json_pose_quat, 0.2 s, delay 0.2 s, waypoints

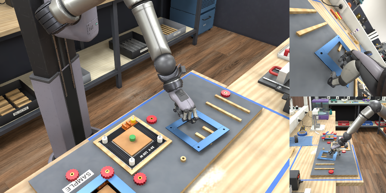R 576 -226 25, 0 0 -100, 86 -52 0, 23, tips 13 15 91, 14 64 91, 5 36 63, -8 34 56. Camera 690 -921 660, -28 74 -61, 94 35 0
{"arm": {"position": [0.576, -0.226, 0.025], "rotation": [0.001, 0.871, 0.492, 0.002], "gripper": 0.023, "thumb": [0.013, 0.015, 0.091], "index": [0.014, 0.064, 0.091], "middle": [0.005, 0.036, 0.063], "ring": [-0.008, 0.034, 0.056]}}

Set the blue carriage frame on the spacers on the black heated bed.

{"arm": {"position": [0.576, -0.226, 0.014], "rotation": [0.000, 0.870, 0.492, -0.003], "thumb": [0.013, 0.015, 0.090], "index": [0.013, 0.064, 0.091], "ring": [-0.008, 0.034, 0.055]}}
